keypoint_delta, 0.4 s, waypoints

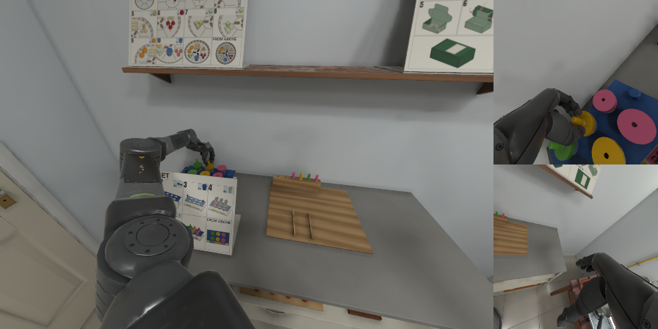R 428 74 -39, 0 100 0, 77 0 64, 96, tips 15 -12 123, 21 106 124, 4 106 125, -13 107 122, -28 104 102. L -213 528 758, -1 100 0, -43 -1 -90, 22, tips 15 -28 125, 24 -65 126, 7 -65 125, -10 -40 66, -21 -39 60. Base. Head 50 35. Camera 662, 0 58 81, 100 0 0

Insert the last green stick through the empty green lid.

R500500500 L500431499499500497503500505t500501500i500499500m500499500r500500500l500500500 B500500500
